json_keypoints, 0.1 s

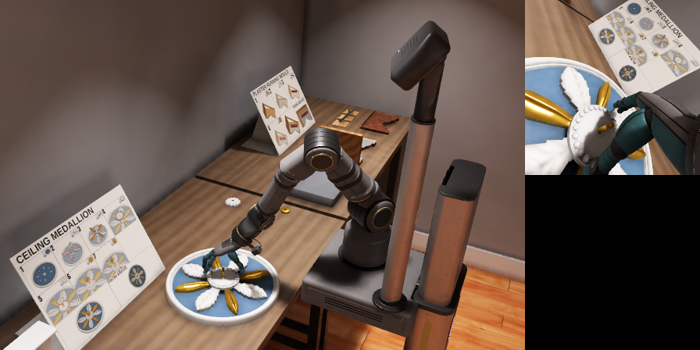R 433 163 59, 0 0 -100, 89 45 0, 81, tips 12 -17 100, 18 92 103, 4 92 104. Base. Camera -255 1358 1146, 38 -79 -48, -89 -45 4
{"arm": {"points": [432.7, 162.8, 179.1, 388.1, 140.3, 59.0, 478.0, 185.3, 59.3], "thumb": [11.7, -17.3, 99.8], "index": [18.2, 92.0, 103.1], "middle": [3.5, 91.5, 104.4]}, "base": [0.0, 0.0, 0.000]}

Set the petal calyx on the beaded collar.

{"arm": {"points": [437.7, 129.2, 205.8, 394.2, 104.7, 85.7, 482.1, 153.6, 86.0], "thumb": [12.7, -8.3, 103.8], "index": [18.2, 81.0, 105.1], "middle": [3.5, 80.5, 105.4]}, "base": [0.1, 0.1, 0.000]}
